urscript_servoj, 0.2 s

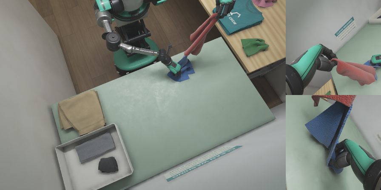R joints 110 9 -101 70 82 -44 25, 643 117 20, 4 4 -100, 73 68 5, 16, tips 17 33 124, 21 64 125, 4 63 125, -13 58 122, -27 60 109. L joints 129 49 -52 72 78 -94 8, 594 316 458, 28 -7 -96, -93 23 -29, 0, tips 16 -43 122, 24 -56 126, 5 -56 125, -13 -50 121, -28 -52 110. Torso joints 136. Base. Camera 1059 -291 1206, -27 9 -96, 38 92 -2
servoj([1.9124, 0.1563, -1.7627, 1.2139, 1.4252, -0.7666, 0.4298]) # right
rq_move(214) # right
set_thumb([0.017, 0.033, 0.124]) # right
set_index([0.021, 0.064, 0.125]) # right
set_middle([0.004, 0.063, 0.125]) # right
set_ring([-0.013, 0.058, 0.122]) # right
set_little([-0.027, 0.060, 0.109]) # right
servoj([2.2483, 0.8521, -0.9065, 1.2493, 1.3574, -1.6371, 0.1342]) # left
rq_move(255) # left
set_thumb([0.016, -0.043, 0.122]) # left
set_index([0.024, -0.056, 0.126]) # left
set_middle([0.005, -0.056, 0.125]) # left
set_ring([-0.013, -0.050, 0.121]) # left
set_little([-0.028, -0.052, 0.110]) # left
set_torso([0.136])
set_base([0.000, 0.000, 0.0000])

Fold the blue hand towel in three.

servoj([1.9108, 0.1579, -1.7653, 1.2156, 1.4220, -0.7645, 0.4308]) # right
rq_move(206) # right
set_thumb([0.015, 0.030, 0.124]) # right
set_index([0.021, 0.063, 0.125]) # right
servoj([2.2649, 0.8402, -0.9054, 1.2052, 1.3506, -1.6426, 0.1025]) # left
set_thumb([0.019, -0.072, 0.107]) # left
set_index([0.020, -0.038, 0.117]) # left
set_middle([0.005, -0.047, 0.121]) # left
set_little([-0.028, -0.053, 0.110]) # left
